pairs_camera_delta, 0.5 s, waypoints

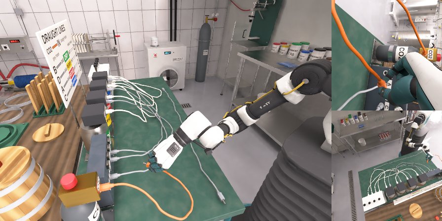R -48 199 614, -64 45 62, -38 52 -77, 2, tips 15 35 124, 16 60 126, 7 45 63, -10 43 56, -22 42 51. Base. Camera 1444, -1 -83 -56

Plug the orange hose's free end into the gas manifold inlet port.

position x=-42 y=+22 z=-36 rotation rx=-0.2 ry=-25.7 rz=-17.5 grip=-2 thumb thumb_x=+6 thumb_y=+34 thumb_z=-17 index index_x=+6 index_y=-35 index_z=-19 middle middle_x=+0 middle_y=+0 middle_z=+0 ring ring_x=+0 ring_y=+0 ring_z=+0 little little_x=+1 little_y=-1 little_z=+1 | base forward=+0 left=+0 turn_left=+0.0
